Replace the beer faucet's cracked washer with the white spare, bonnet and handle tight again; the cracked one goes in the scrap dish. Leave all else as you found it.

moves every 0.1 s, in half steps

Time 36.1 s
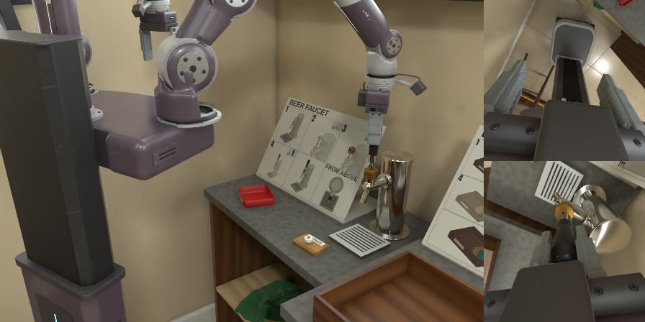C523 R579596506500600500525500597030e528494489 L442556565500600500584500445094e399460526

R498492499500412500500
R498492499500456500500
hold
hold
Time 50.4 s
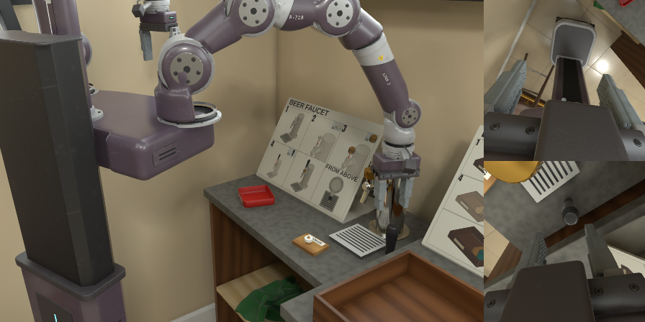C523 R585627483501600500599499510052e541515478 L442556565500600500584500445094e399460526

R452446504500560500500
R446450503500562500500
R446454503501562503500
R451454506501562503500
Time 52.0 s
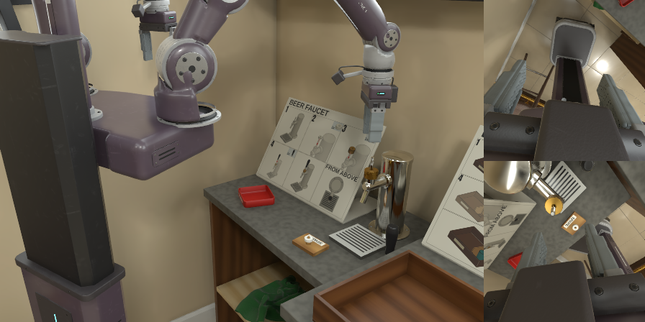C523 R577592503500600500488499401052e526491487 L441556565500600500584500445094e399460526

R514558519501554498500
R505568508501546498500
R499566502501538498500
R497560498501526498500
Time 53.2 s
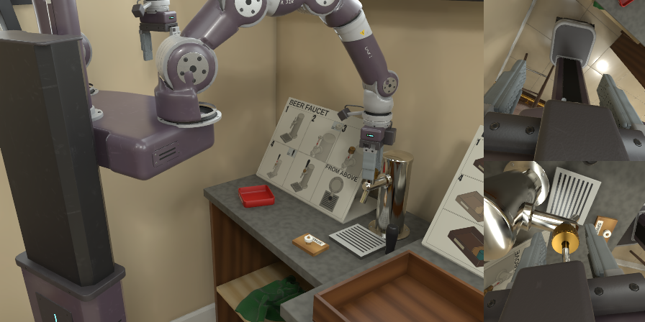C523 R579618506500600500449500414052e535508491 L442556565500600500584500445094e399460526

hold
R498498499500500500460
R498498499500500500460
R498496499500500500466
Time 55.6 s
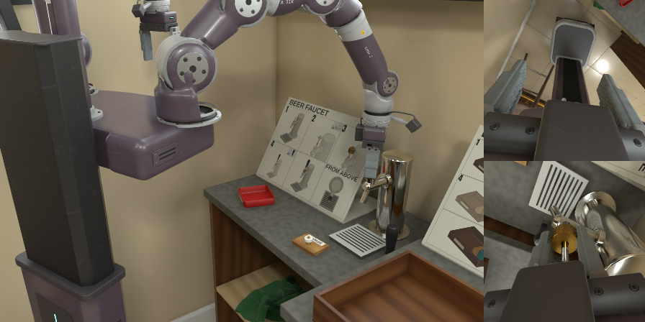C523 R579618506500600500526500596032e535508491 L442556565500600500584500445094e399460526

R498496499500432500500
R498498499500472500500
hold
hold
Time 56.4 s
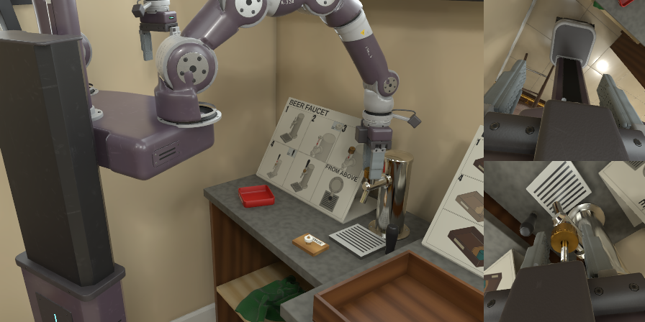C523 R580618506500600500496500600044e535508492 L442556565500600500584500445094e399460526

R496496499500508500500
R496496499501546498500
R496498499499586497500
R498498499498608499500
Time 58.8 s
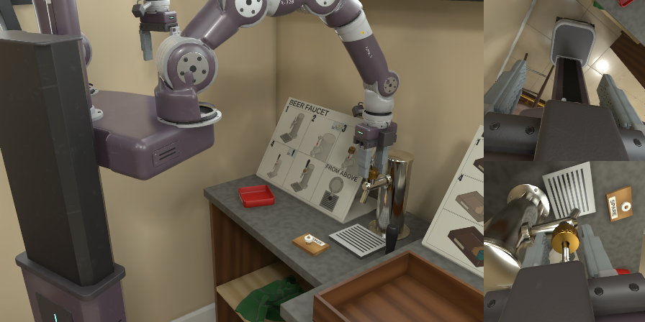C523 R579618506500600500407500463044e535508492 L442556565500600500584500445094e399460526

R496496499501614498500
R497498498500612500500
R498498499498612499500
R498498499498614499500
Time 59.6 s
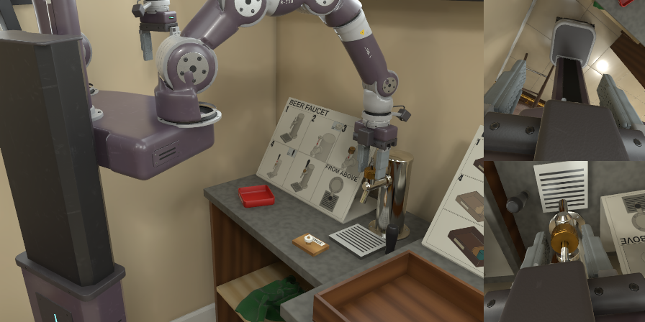C523 R579618506500600500441500581044e535508491 L442556565500600500584500445094e399460526

R498498499500500500500
R498498499500500500460
R498498499500500500460
R497496501500500500461
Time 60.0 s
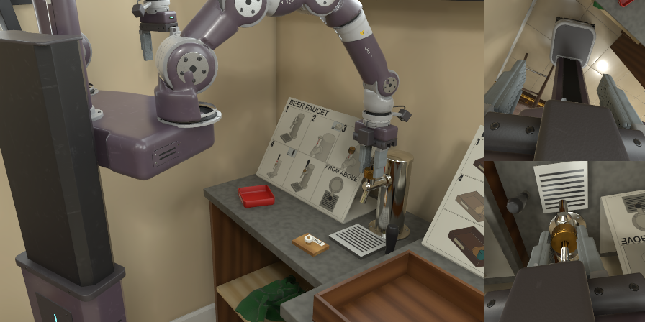C523 R579618506499600500442500581032e535508491 L442556565500600500584500445094e399460526

hold
R498496499501492498500
R498496499501454498500
R498496499500414500500
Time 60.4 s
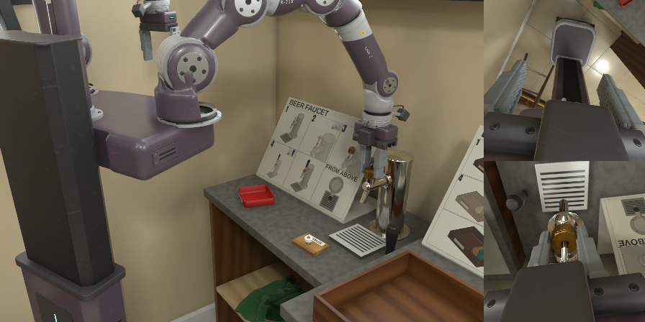C523 R579618506500600500432500573032e535508491 L442556565500600500584500445094e399460526

R498494499500392500500
R498494499500386500500
R498494499500388500500
R498492499500388500500
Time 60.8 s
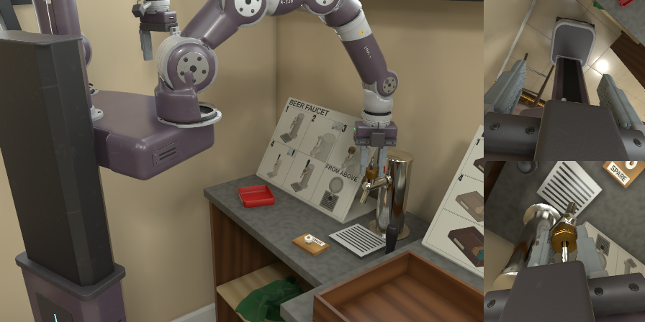C523 R579618506500600500400500503032e535508491 L442556565500600500584500445094e399460526

R498492499502386501500
R498492499501386503500
R498492499499386502500
R498492499500388500500
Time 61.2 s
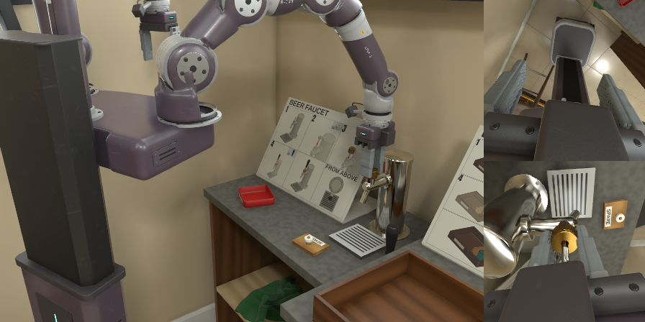C523 R579618506500600500429500429032e535508491 L442556565500600500584500445094e398460526

R498492499500388500500
R498492499500388500500
R498492499500386500500
R498492499500386500500
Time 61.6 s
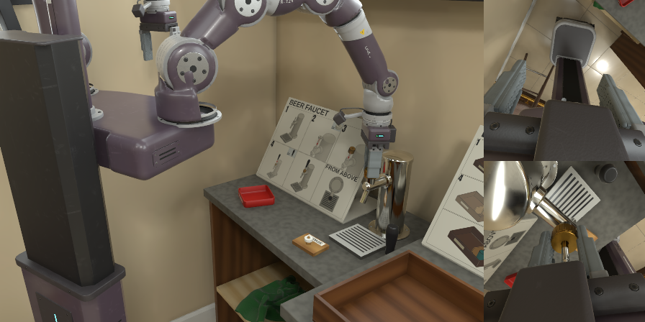C523 R579618506500600500504500400032e535508491 L442556565500600500584500445094e398460526

R498492499500388500500
R498492499500390500500
R498492499500388500500
R498492499500386500500
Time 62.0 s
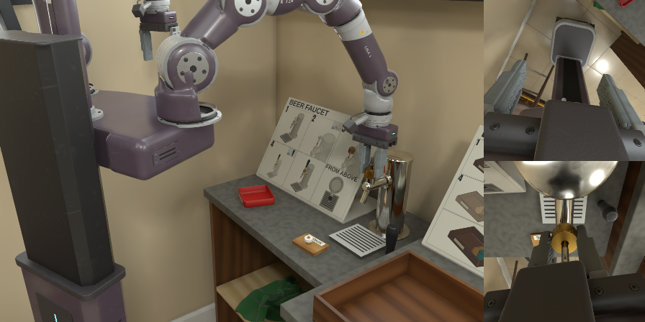C523 R579618506500600500575500434032e535508491 L442556565500600500584500445094e398460526

R498492499500388500500
R498492499499388502500
R498492499499386502500
R498492499500388500500
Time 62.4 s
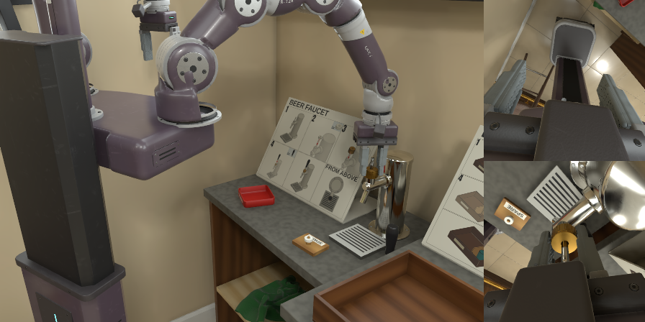C523 R579618506500600500600500509032e535508491 L442556565500600500584500445094e398460526

R498492499500388500500
R498492499500388500500
R498492499500388500500
R498492499499386502500
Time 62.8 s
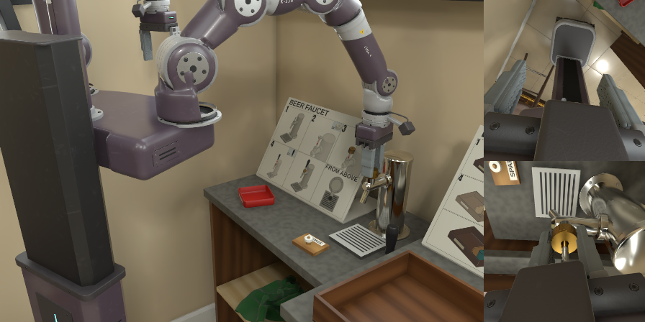C523 R579618506501600500563500578032e535508491 L442556565500600500584500445094e398460526

R498492499499386502500
R498492499500396500500
R498492499500434500500
R498492499500474500500
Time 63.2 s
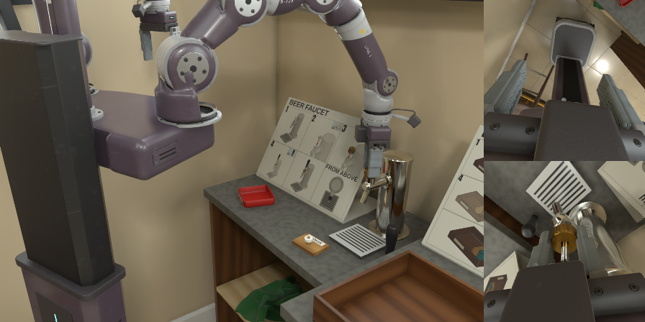C523 R579618506500600500499500600032e535508491 L442556565500600500584500445094e399460526

hold
hold
R496498499500500500500
hold
hold
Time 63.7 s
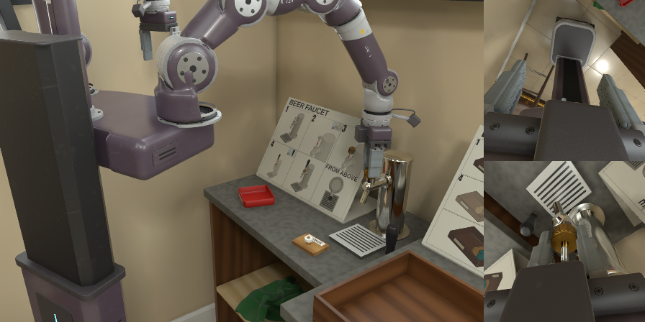C523 R579618506500600500496500600032e535508491 L442556565500600500584500445094e398460526

hold
R497498498500500500512
hold
hold
hold
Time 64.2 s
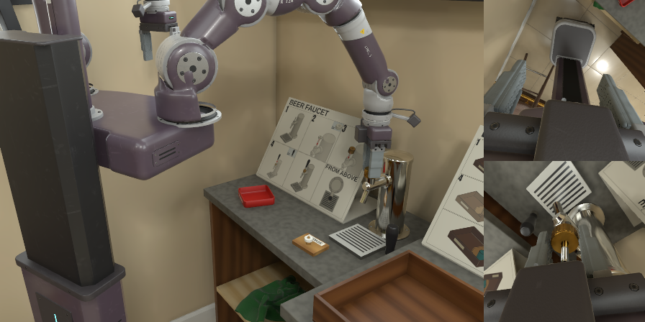C523 R579618506500600500496500600044e535508491 L442556565500600500584500445094e399460526

hold
R497496501
R497496501500504500500
R497496501500538500500
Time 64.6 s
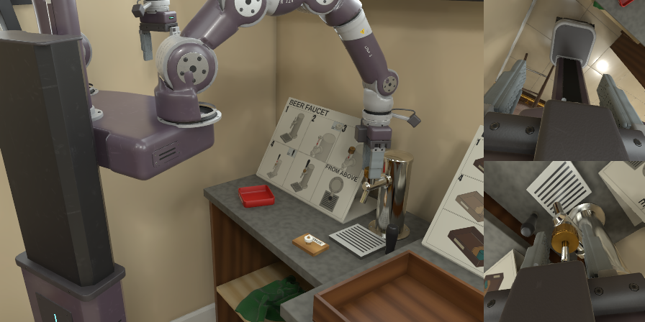C523 R579618506500600500500500600044e535508491 L442556565500600500584500445094e399460526

R498496499501580498500
R498496499501604498500
R498496499500612500500
R497498501498612499500
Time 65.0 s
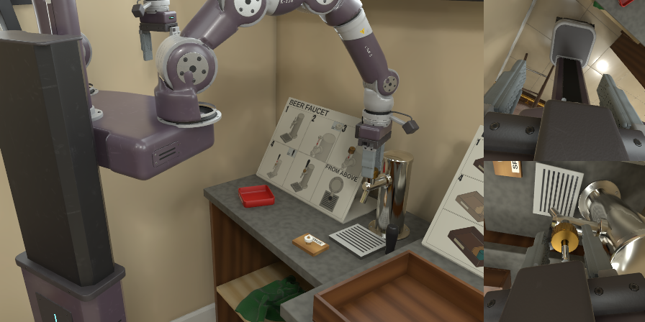C523 R579617505500600500567500574044e535508491 L442556565500600500584500445094e399460526

R497500501498612499500
R497500501500612500500
R498498499500614500500
R497498498500614500500
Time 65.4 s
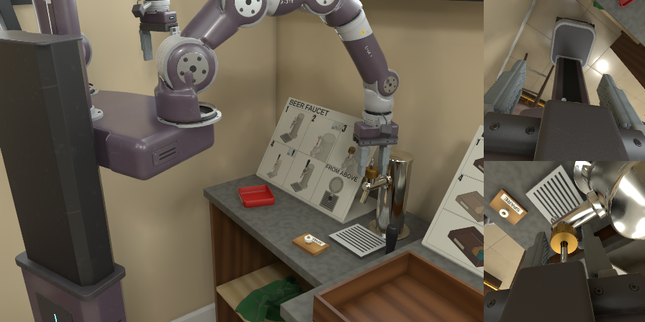C523 R579618506500600500600500502044e535508491 L442556565500600500584500445094e399460526

R497498498498612499500
R497498501498612499500
R497496501501612498500
R497496501501614498500
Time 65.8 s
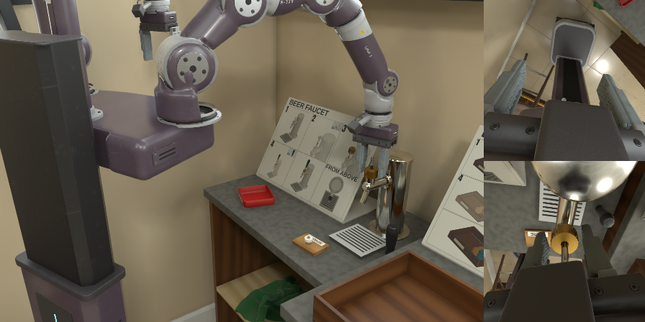C523 R579618506500600500571500429044e535508491 L442556565500600500584500445094e399460526

R497498498500614500500
R497498498500614500500
R498498499500612500500
R497496501498610499500
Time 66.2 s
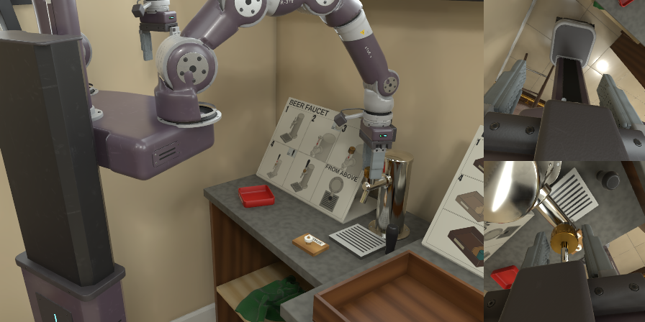C523 R579618506500600500497500400044e535508491 L442556565500600500584500445094e399460526

R497496501498612499500
R497498501501612498500
R498498499501612498500
R497498498501612498500
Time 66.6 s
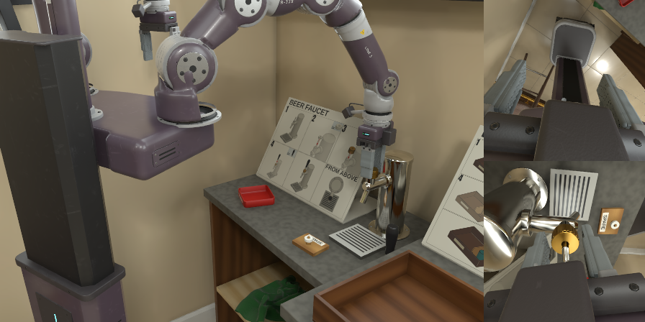C523 R579618506500600500425500434044e535508491 L442556565500600500584500445094e399460526

R497496501498612499500
R497498501498612499500
R497498501500614500500
R497498498501612498500
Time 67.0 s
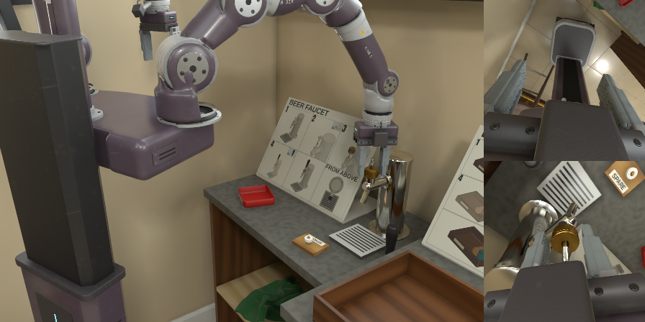C523 R579618506500600500400500509044e535508491 L442556565500600500584500445094e399460526

R497496498499612497500
R498496499498614499500
R497498501500610500500
R497498501501576498500
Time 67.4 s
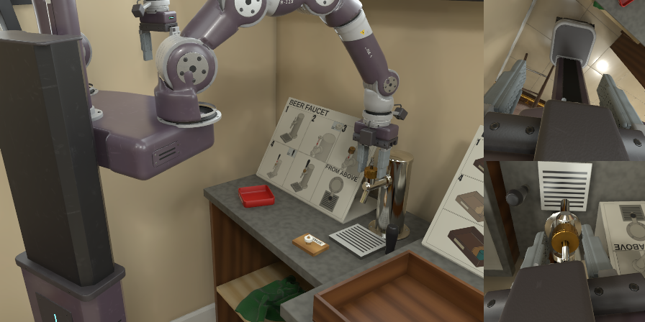C523 R579618506500600500436500577044e535508491 L442556565500600500584500445094e399460526

R497498501501532498500
hold
hold
R497496498500498500460
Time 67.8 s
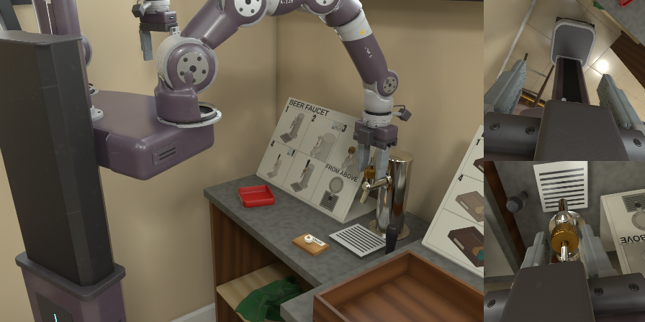C523 R579618506500600500441500581044e535508491 L442556565500600500584500445094e399460526

R497496498500500500460
R498498499500500500467
hold
R498498499500482500500
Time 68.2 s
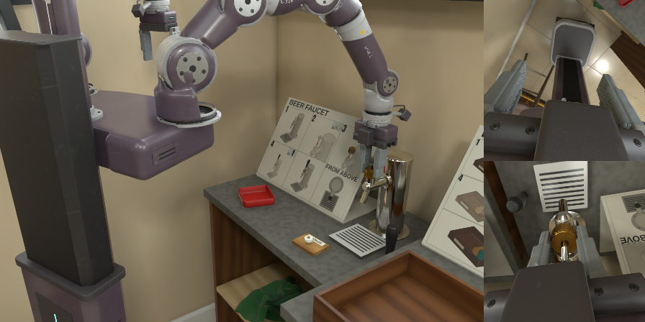C523 R579618506500600500440500580032e535508491 L441556565500600500584500445094e399460526

R498496499500442500500
R497496498500406500500
R497494498500390500500
R497494498500388500500
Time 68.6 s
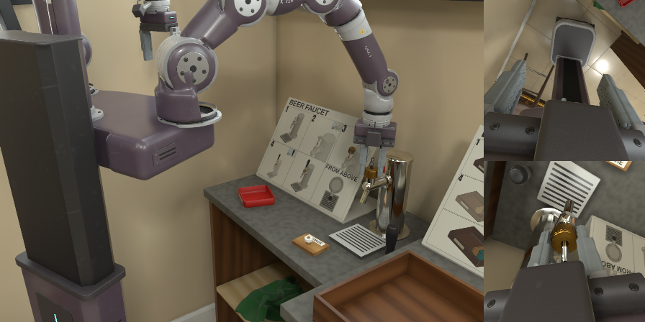C523 R579618506500600500403500526032e535508491 L442556565500600500584500445094e399460526

R497494498500388500500
R497494498499388502500
R497492498499386502500
R498492499500388500500
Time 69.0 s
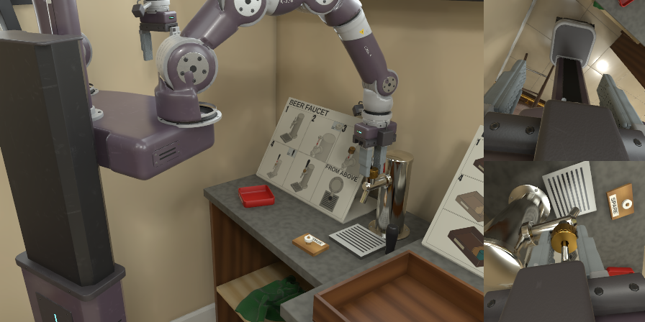C523 R579618506500600500415500448032e535508491 L442556565500600500584500445094e398460526

R498492499499388502500
R498492499499388502500
R498492499500386500500
R498492499500388500500
